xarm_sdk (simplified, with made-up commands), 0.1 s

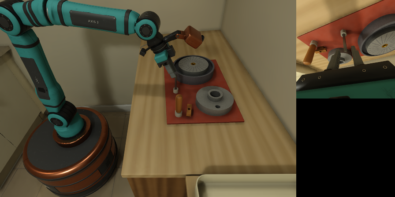R 662 -364 121, 35 -21 -91, 52 86 0, 32. Camera 365 -933 567, 21 70 -68, 93 -36 -9
arm.set_servo_cartesian([662.2, -363.9, 121.3, 179.9, 24.5, 148.8])
arm.set_gripper_position(247)

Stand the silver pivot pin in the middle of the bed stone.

arm.set_servo_cartesian([664.4, -365.4, 114.8, 179.9, 24.4, 148.8])
